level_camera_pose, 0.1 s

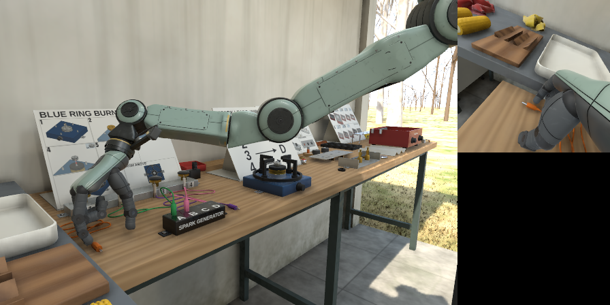R -247 261 573, 24 96 -17, -71 5 -70, 45, tips 19 11 148, 19 98 149, 8 52 89, -13 48 79. Camera 1152, 0 17 99, 100 0 0
R438565393524596483429505430045t500500500i500500500m500500500r500500500

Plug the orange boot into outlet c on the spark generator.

R438567393523596484429505430046i500502500r500501500
